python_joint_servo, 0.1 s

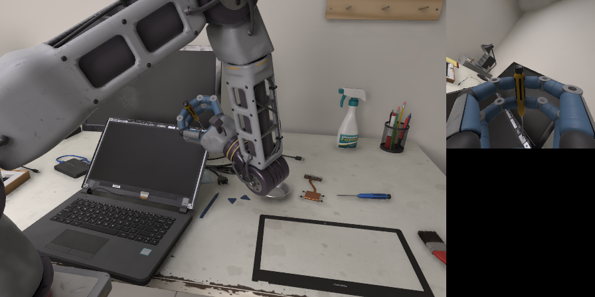R joints 43 56 110 85 114 -114, 783 -146 262, 49 79 37, 53 -60 60, 9, tips 18 -13 129, 18 12 129, -18 12 129, -18 -11 129. Torso joints 390. Base. Camera 45 -363 499, 90 16 -41, 18 -98 1
arm.servo_j([0.749, 0.975, 1.911, 1.477, 1.983, -1.997])
arm.gripper.move(0.009)
arm.move_thumb(0.018, -0.013, 0.129)
arm.move_index(0.018, 0.012, 0.129)
arm.move_middle(-0.018, 0.012, 0.129)
arm.move_ring(-0.018, -0.011, 0.129)
torso.move(0.390)
base.move(0.000, 0.000, 0.000)

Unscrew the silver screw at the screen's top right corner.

arm.servo_j([0.746, 0.981, 1.904, 1.481, 1.982, -1.995])
arm.gripper.move(0.000)
arm.move_thumb(0.018, -0.006, 0.125)
arm.move_index(0.018, 0.002, 0.124)
arm.move_middle(-0.018, -0.001, 0.122)
arm.move_ring(-0.018, 0.002, 0.121)
